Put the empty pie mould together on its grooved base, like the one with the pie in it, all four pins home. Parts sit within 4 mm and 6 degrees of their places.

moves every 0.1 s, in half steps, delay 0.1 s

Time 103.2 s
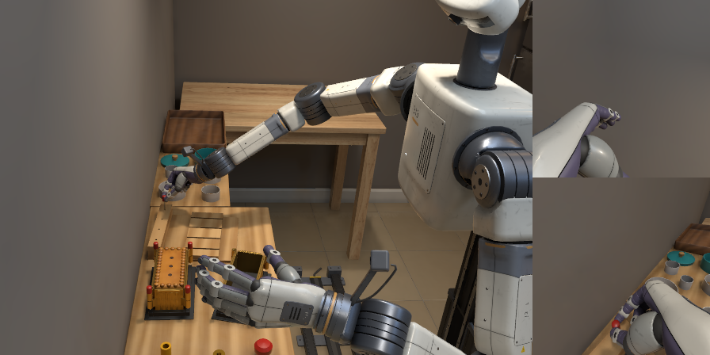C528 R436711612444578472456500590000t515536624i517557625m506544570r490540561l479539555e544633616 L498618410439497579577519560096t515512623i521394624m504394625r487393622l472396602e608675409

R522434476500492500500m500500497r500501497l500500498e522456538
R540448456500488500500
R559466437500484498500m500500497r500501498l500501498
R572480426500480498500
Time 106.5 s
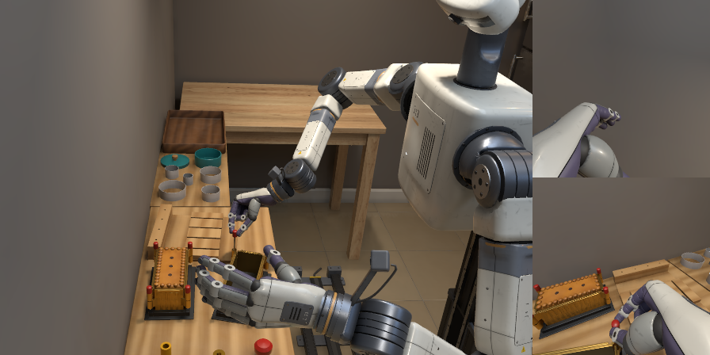C528 R493702554467578447417502555000t516536624i517557625m506545562r490543556l478542551e561626631 L498618410439497579577519561096t515512623i521394624m504394625r487393622l472396602e608675409

R500512500
R500512500
R500512500
R500514500
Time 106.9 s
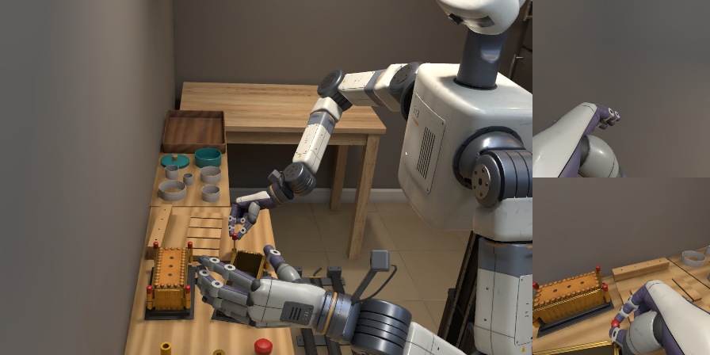C528 R493705554467578447417502555000t516536624i517557625m506545562r490543556l478542551e561627630 L498618410439497579577519561096t515512623i521394624m504394625r487393622l472396602e608675409

R500512500
R500512500
R500512500
R500512500
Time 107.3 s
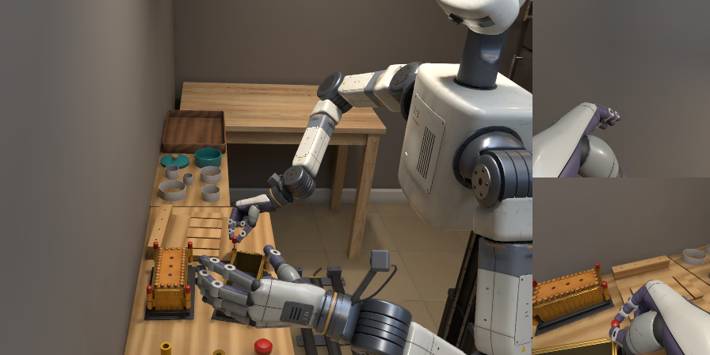C528 R493707554467578447417502555000t516536624i517557625m506545562r490543556l478542551e561628629 L498618410439497579577519561096t515512623i521394624m504394625r487393622l472396602e608675409

R500512500
R500512500
R502512498
R502512498
